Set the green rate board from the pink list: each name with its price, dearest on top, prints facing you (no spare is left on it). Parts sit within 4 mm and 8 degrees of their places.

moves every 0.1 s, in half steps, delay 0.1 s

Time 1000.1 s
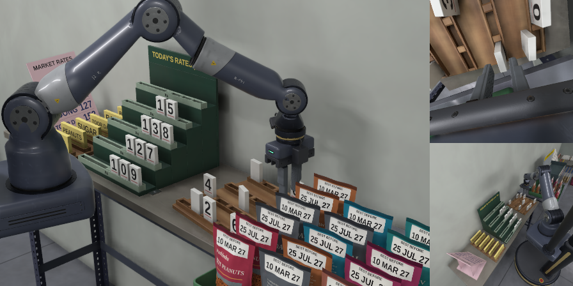C522 R539673593500600500581500559027e468568596

R496496501
hold
R498498502
hold
hold
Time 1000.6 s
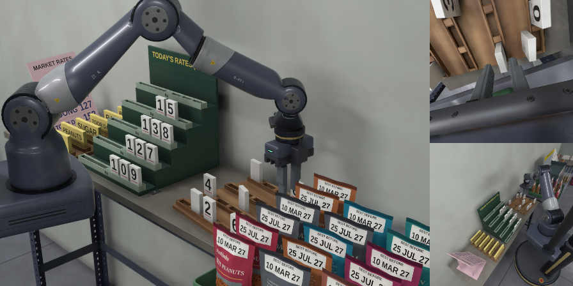C522 R539673594500600500581500559027e468568597

R498512498500502500500
R499524496
R499530496
R498528498
R498520500
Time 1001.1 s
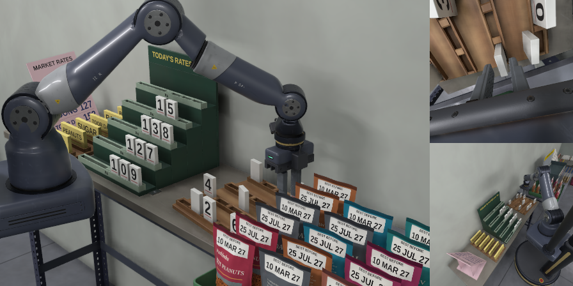C522 R539678593500600500581500558027e470571596

R498512500
R498506500
hold
hold
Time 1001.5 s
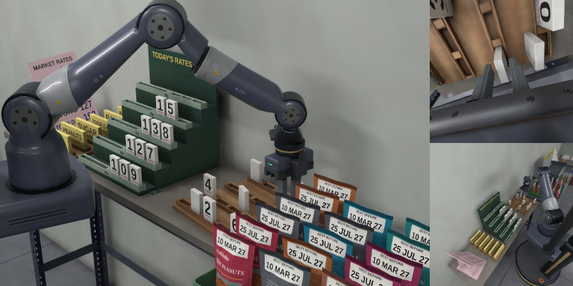C522 R539681593500600500581500558027e471572596

R498498500500502498473
hold
R498498500500500500500
hold
